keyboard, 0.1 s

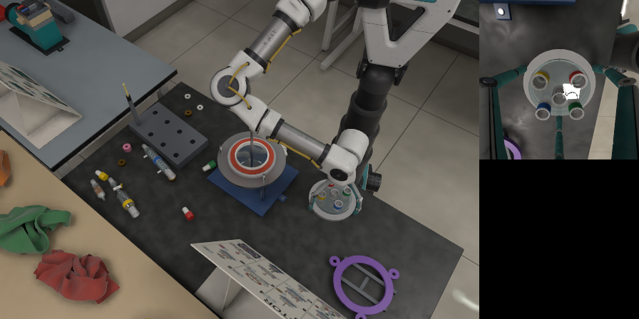R 281 1119 604, 0 100 0, 93 0 38, 150, tips 0 -81 199, 71 41 199, -71 41 199. Base. Camera 1130, -2 82 57, 100 2 0

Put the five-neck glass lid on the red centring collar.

> x19 thumb 0 11 0 index -13 -8 -1 middle 13 -7 -1
